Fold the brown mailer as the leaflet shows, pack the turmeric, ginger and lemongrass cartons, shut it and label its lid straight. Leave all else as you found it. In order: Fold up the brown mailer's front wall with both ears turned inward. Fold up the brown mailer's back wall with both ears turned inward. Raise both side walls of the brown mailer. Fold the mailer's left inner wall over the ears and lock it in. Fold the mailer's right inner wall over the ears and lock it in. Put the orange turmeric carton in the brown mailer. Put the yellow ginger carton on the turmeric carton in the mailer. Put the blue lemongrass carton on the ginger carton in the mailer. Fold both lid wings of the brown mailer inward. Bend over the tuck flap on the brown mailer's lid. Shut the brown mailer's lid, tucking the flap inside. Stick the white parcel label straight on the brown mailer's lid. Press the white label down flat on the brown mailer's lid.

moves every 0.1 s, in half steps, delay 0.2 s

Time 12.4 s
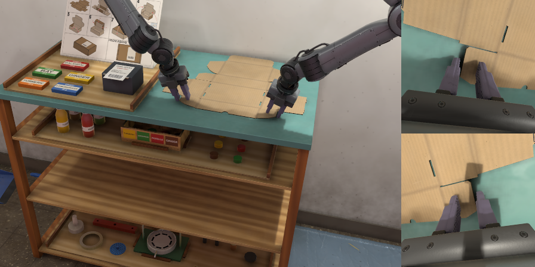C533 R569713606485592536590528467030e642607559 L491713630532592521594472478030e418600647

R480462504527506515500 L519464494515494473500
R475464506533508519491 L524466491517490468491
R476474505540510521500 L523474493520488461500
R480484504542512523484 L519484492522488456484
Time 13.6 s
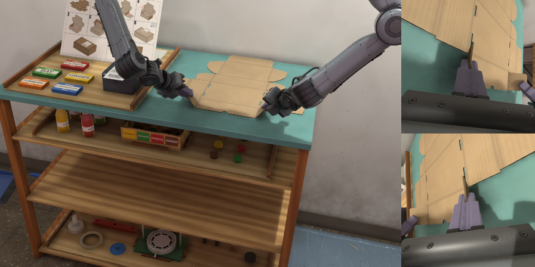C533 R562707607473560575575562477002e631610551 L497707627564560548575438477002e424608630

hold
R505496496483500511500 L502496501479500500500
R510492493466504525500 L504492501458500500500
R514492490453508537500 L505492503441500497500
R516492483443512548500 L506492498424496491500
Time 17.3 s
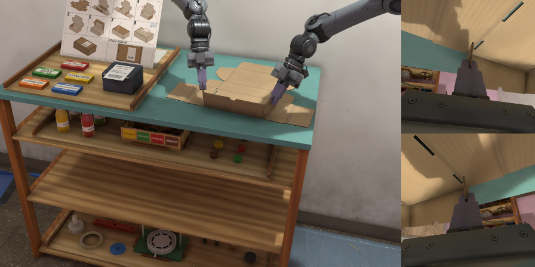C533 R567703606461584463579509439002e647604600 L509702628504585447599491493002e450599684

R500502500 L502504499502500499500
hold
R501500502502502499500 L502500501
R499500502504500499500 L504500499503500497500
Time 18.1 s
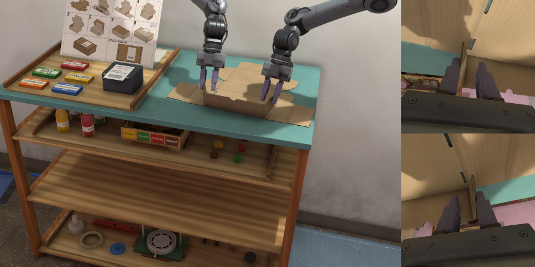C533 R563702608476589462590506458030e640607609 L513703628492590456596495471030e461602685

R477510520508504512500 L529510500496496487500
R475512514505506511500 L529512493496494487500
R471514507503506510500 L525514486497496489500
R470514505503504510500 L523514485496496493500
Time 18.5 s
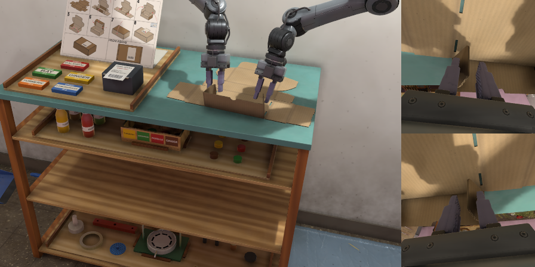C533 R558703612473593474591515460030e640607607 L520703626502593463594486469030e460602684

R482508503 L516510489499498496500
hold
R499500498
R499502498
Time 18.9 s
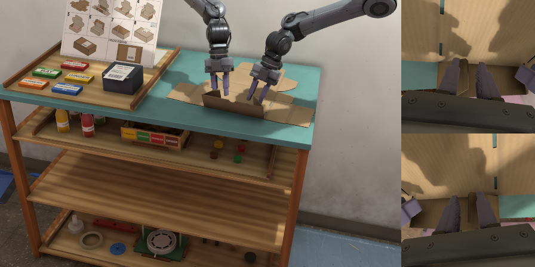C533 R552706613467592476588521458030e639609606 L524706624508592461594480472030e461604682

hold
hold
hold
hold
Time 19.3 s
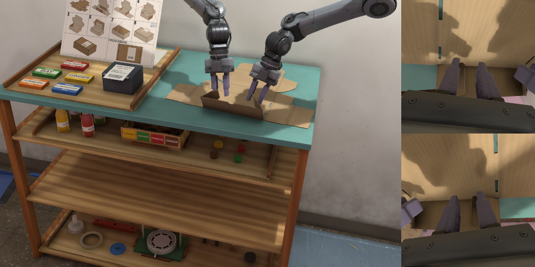C533 R552706613467592477588521458030e638609606 L524706623509592461594479472030e461605682

R527488513510502493500 L490488528512498498500
R556476525518508484500 L477476555523494499500
R567474528513530481500 L467476564519470507500
R566480520501554483500 L461480560508446514500e443472505
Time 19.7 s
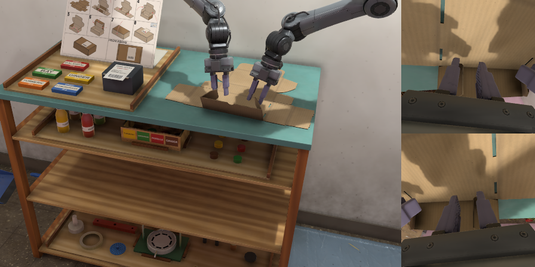C533 R554705614469593480589520458030e640608605 L523705626509593465594480472030e459603683

R559486509494566487500 L460484547499436517500e446476500
R552488507491568490500 L468488539494432516500e450480492
R547490505489568493500 L467492531492432515500e455484488
R541494504490568495500 L471494529492434515500
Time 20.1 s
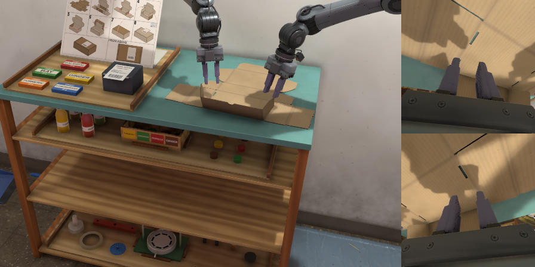C533 R569700618477597492571511430030e650602596 L515700639510596476599490504030e447597684

R539496505490568495500 L473496529492434515500
R537498506488568495500 L477496528494432514500
R532500509490568495500e508490479 L479500529496432514500
R530502510492568494500e507492481 L481502529495432512500
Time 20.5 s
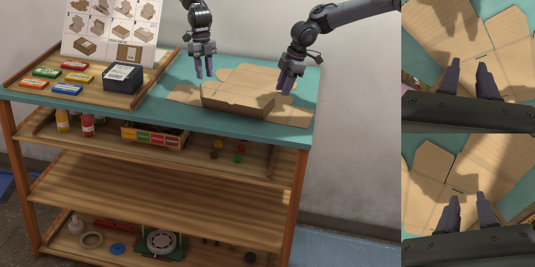C533 R579698619478598496526502403030e655599588 L509699645512596476584503554030e437594681

R528504510492568494500 L485504527497432511500
R528506508492568494500 L487506525498432513500
R526506511492568494500 L490506524500432513500
R522508512494568493500 L491508526502432512500
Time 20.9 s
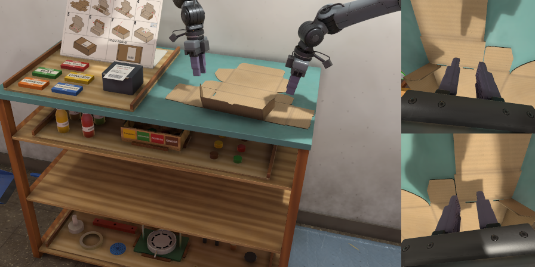C533 R585699621481598500473495404030e656597583 L505699652514597479545512589030e431592678

R520510513494568493500 L493510525502432512500
R519510513494568493500 L495510525502432512500e500506492
R519512515493568492500 L497510524503434511500
R519512515494568493500 L497512524504434513500
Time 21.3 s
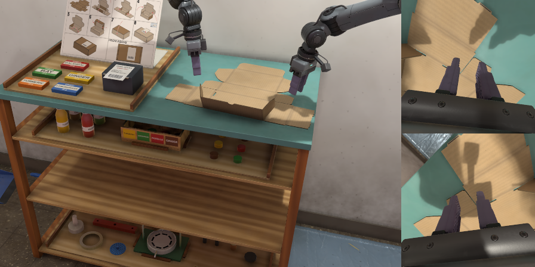C533 R591701624487599503428493431030e655599578 L503701657514598487493514599030e428593674

R517512514494568493500 L496512522504432513500
R519512515493568492500 L499512523504432513500
R515512516496568493500e480518502 L495512525504432513500
R517512516496566493500 L497512524503434511500
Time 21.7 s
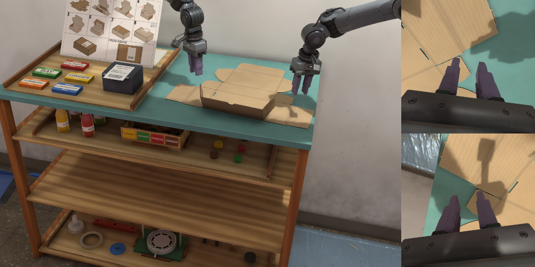C533 R595703627494600503403495477030e651602576 L502703663509600496443508582030e429596672

R518510511496556493500 L497510520503444510500e517518495
R511508509496542495500 L498508515502458508500
R506504505498524499500 L498504509501476504500
R501500502
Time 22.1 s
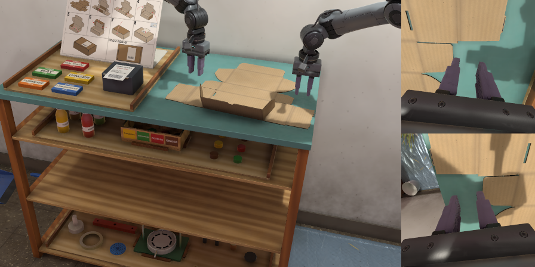C533 R599706630501600501403500526030e647606576 L501706668500600500411500545030e432600669

hold
hold
R499526502 L506526500
R497550505 L509550502
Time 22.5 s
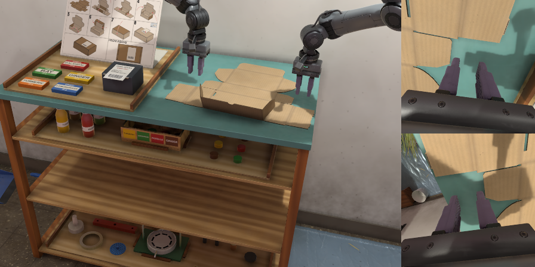C533 R599706631501600499407501536030e646608576 L501706669499600501407498536030e433601669

R499542502 L506542498
R499522502 L502524499
R499512502 L502514499
R496508501 L504508499
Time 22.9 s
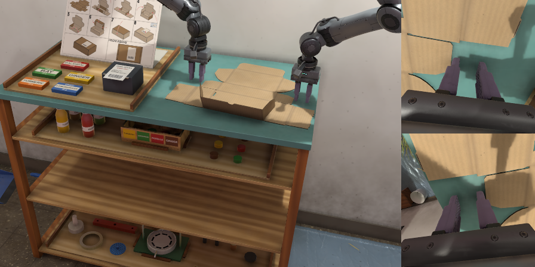C533 R599714631501600499407501536030e643610577 L502714669499600501407498536030e436604668

R492504502 L510502497
R489502503 L513502494
R489502503 L511502495
R492498502 L507498496
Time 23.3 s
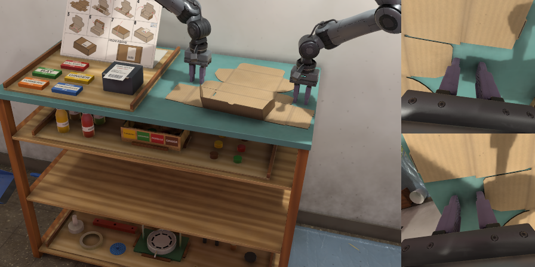C533 R598716632501600499407501536030e642610578 L503716669498600501407498536030e437605667

R490486503 L507486496
R489470503 L510470497
R483460507 L515460495
R481456508e501498504 L517456495e500492508
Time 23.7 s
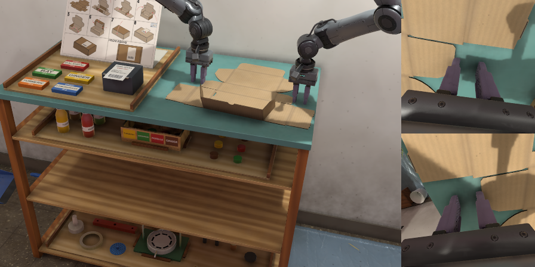C533 R598715632502600499407502536029e642611578 L504715668498600501407497536029e437606667

R492454502 L508454498
R508458498 L493456504
R509470495 L490470503
R498488501497500503500 L502488499496502499500
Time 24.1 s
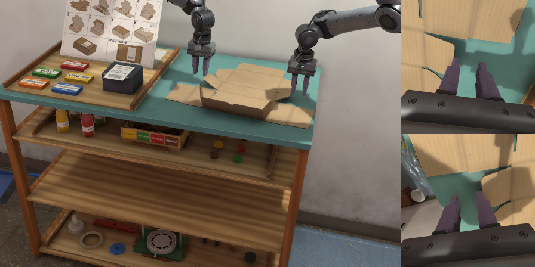C533 R596705633501600499407502536030e643610577 L506705668498600501407498536030e436603669

R481516506488494522500 L521516492476506490500
R468534512483490541500 L530536489459510483500
R478524511488492531500 L521524492469508486500
L509506495
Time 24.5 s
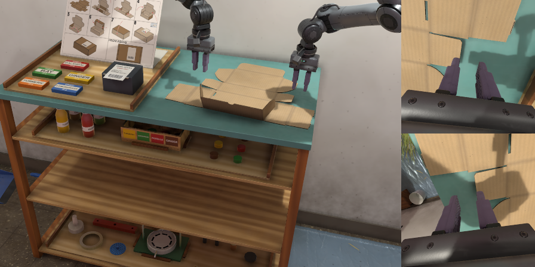C533 R595703633494600495406496534030e643610578 L506703667502600493407504538030e436603670

hold
hold
R494518502495498510500 L506518498490502495500
R489534503490494522500 L513536494479506492500
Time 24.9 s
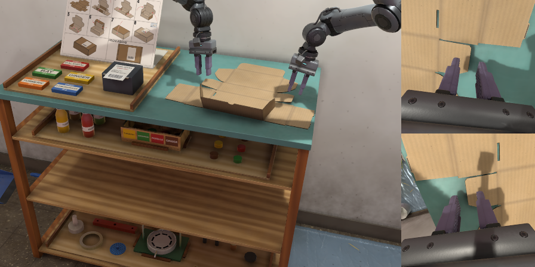C533 R592706634481598490406485531030e642611582 L509706666507598479409515540030e438604671

R487530506490494522500 L513530496479506492500
R491518505494496514500 L513518496485504492500
R487510504497498509500 L509510495490502495500
R487502504496498507500 L513502494493502498500
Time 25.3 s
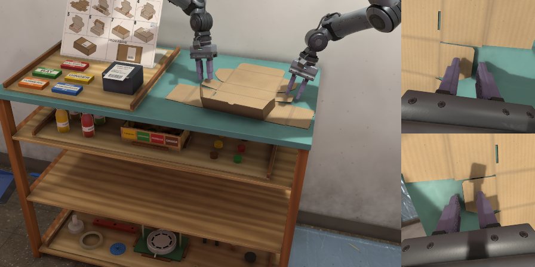C533 R590711635470594483408475529030e639613586 L511711665511594468412524540030e443606671

R489484505495498512500 L513484496488502495500
R487468506491496519500 L513468496481504491500
R481464508489492526500e509488543 L519464494473506487500
R478466509487490533491e512482561 L523466493468508484491
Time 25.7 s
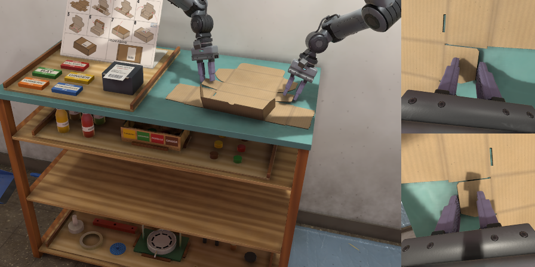C533 R588711635463591479409470529031e637613589 L513711664513591460413530539031e446607672

R481474508481490541500e497484580 L522474491461512480500e558500533
R481484508480488546484e475486599 L518484490454512480484e585496541
R484500511486492536500e459488600 L518500497464508484500e598496535
R491514511490496522500e449492586 L515514502478506490500e594498522
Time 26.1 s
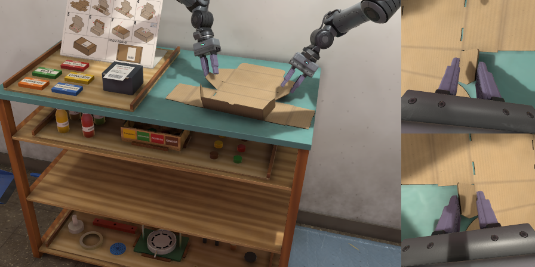C533 R584705636444576467417451527030e638610602 L517705662519576438420549535030e454607677

R499516502495498510500e462496555 L505516503490504495500e564500510
R506512500499498502485e484496524 L497510505498500499485e526498505
L494506502
hold
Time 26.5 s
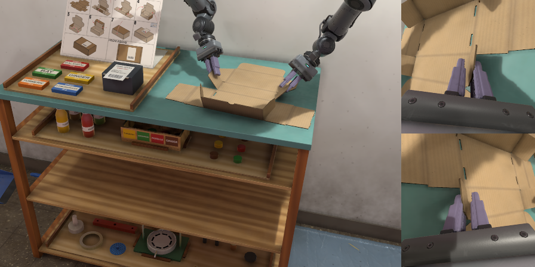C533 R582706639432561459427438528015e629609620 L520706663522561424427562528015e472606682

hold
hold
L500500500500500500500
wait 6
R496498493515500500500 L498498494512500490500
R497494489530500497500e565510395 L495496491523502480500
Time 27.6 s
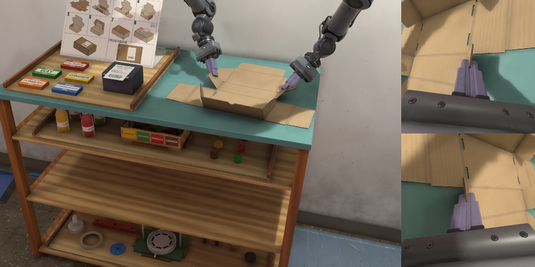C533 R583707638433561458426438528002e629608621 L519707663522561424426561528002e473606683

R497494482544498499500 L492494486533502471500e375496464
R499494482559494503500 L489494484542504460500e361492448
R499494477573490505500 L487494483549510448500e366478444
R499498477584480508500 L484496482554520438500
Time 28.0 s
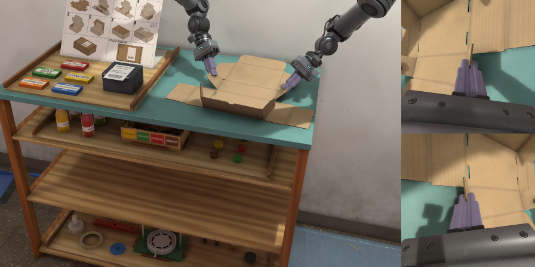C533 R583706636434569471426435515002e639609603 L518706662529569434435565539002e454605679

R502500479591470510500 L485500484559530432500
R501502483592462508500 L486502488563540433500
R500504485590454502500 L490504488565546439500
R499504490588448494500 L493504492567552446500
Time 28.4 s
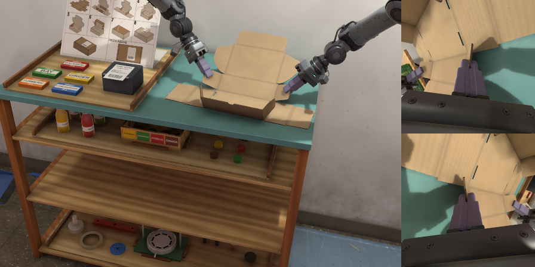C533 R583705631430571504433436463002e650604577 L514705658555571457474564572002e430600667

R500504492584446487500 L495502491572556453500
R495502491580448476500 L499502490576552462500
R492502488580456468500 L498502486581546470500
R489502483580462461500 L498502480585540477500e479488485
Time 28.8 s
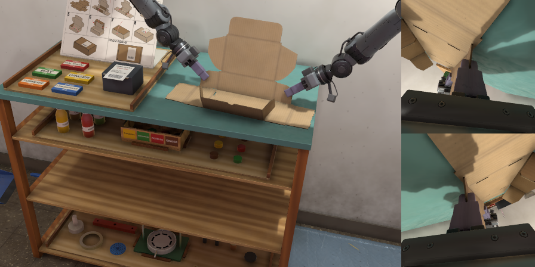C533 R584705629425563522457480412002e653600571 L512705656570563467527519594002e424597664

R489504483580466455500 L498504478588536480500
R489506483579472451500 L498506478590528481500
R489506483568480457500 L498506478579520485500
R492504488539492476500 L499504484546510493500
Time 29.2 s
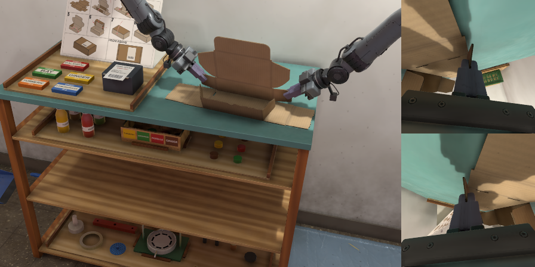C533 R582705626434564539491545411002e654597564 L511705653575564485553455572002e419595661

hold
R499502504502500499500
R499502504492502507500 L502502501488498502500
R501500510459510525500e515496529 L505500509452490508500
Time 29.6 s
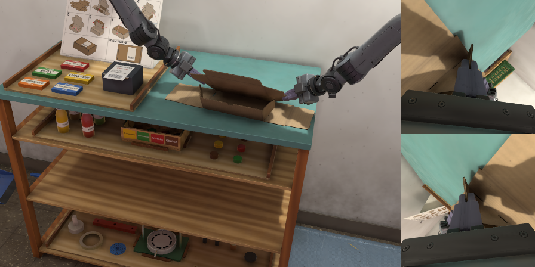C533 R581706623443561554510571430002e651598558 L510706650579561502554429545002e418597655

R506498521431520542500e520496544 L508498519421480515500
R509498524421532549500e511504543 L509498524410468519500
R504500513420544547500 L508500512410456519500
R498502501430558538500 L504502499422442519500
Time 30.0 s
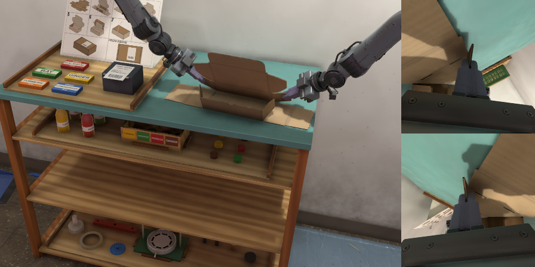C533 R582706625435564542493549413002e654597563 L511706653576564488552451569002e419595659

R493500496441570526500 L503500491439430520500
R484498488452578512500 L504498480456422521500
R478496490459582504500 L508496477470420524500e477500444
R474496491467580495500 L513494475480420525500e487510441
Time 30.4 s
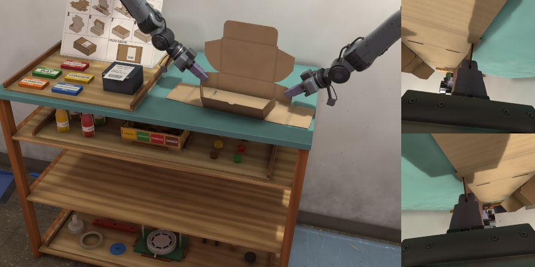C533 R583705626433564537448495415002e652598562 L511705654575564483518505598002e419596658

R472496496474578489500 L518494478488420524500
R470496497479578485500 L522496477494422523500
R468496499485578484500 L525496478501424523500
R467498502486576481500 L528498481503426524500
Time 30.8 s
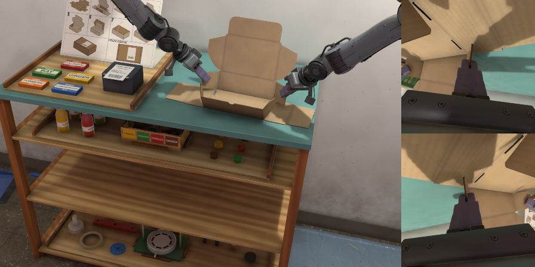C533 R579703625464577553408482465002e644600547 L513703650561577516454518587002e415598644

R471500502487566483528e361554487 L524500482502436520528
R484502501491536492500 L513500488502464512500
R494502502498510499500
R500502500
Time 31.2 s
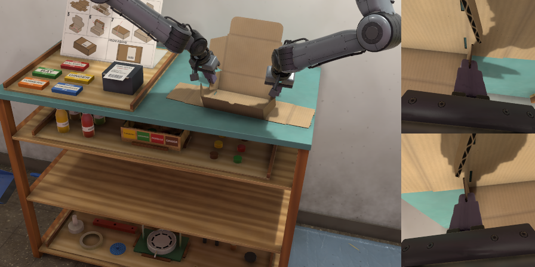C533 R572702625508585552403496522002e615611539 L518702646529585543413505549002e428611621

hold
L501500498499500498500
hold
hold
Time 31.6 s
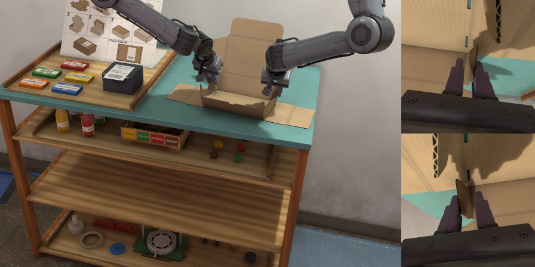C533 R572702625511586550404497526030e612612539 L518702646525586545411503545026e431613619

R494500502495502504500 L505500496494498502500
R479498506479508515500 L520498490475492506500
R469496509469510522500 L530496487462490505500e510510514
R469500509480504518500 L530500487475496499500
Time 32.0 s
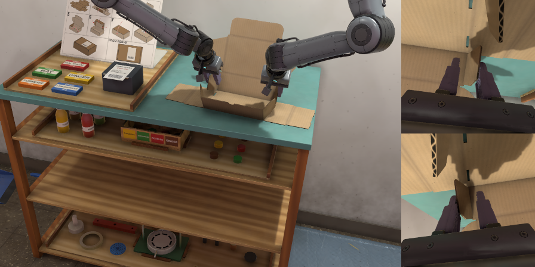C533 R571703625510587549404496527030e612612539 L519702645525587543410504544030e431613618

R470506503496498514500 L524506482489502491500
R468512499503496511500 L523512479492504488500
R471512507505496511500 L525512486495506489500
R475512516505496511500 L530512495497506489500
